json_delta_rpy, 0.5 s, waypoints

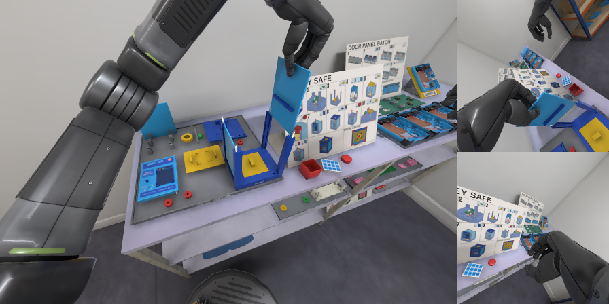R 498 -352 303, 25 -9 -96, 91 -33 26, 20, tips 15 29 124, 21 64 125, 4 64 125, -13 65 121, -28 67 109. L 538 -52 345, 24 3 -97, -36 93 -6, 0, tips 16 -39 124, 22 -53 125, 4 -52 126, -12 -50 121, -27 -51 109. Base. Head 12 38. Camera 155 15 471, 67 16 -73, 20 -98 -3

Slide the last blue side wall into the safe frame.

{"right": {"position": {"x": 0.0, "y": 0.2, "z": 0.1}, "thumb": {"thumb_x": 0.0, "thumb_y": -0.1, "thumb_z": 0.0}, "index": {"index_x": 0.2, "index_y": -0.6, "index_z": 0.0}, "middle": {"middle_x": 0.0, "middle_y": -0.5, "middle_z": 0.0}, "ring": {"ring_x": 0.0, "ring_y": 0.1, "ring_z": 0.0}, "little": {"little_x": -0.3, "little_y": -0.3, "little_z": 0.2}}, "left": {"position": {"x": -2.9, "y": -0.9, "z": -4.2}, "rotation": {"roll": 0.3, "pitch": -0.9, "yaw": -0.4}, "thumb": {"thumb_x": -0.4, "thumb_y": -14.8, "thumb_z": -5.3}, "index": {"index_x": -1.1, "index_y": 10.0, "index_z": -4.1}, "middle": {"middle_x": 0.6, "middle_y": 5.8, "middle_z": -2.9}, "ring": {"ring_x": 0.2, "ring_y": 1.4, "ring_z": -0.7}, "little": {"little_x": 0.0, "little_y": 0.2, "little_z": -0.1}}}
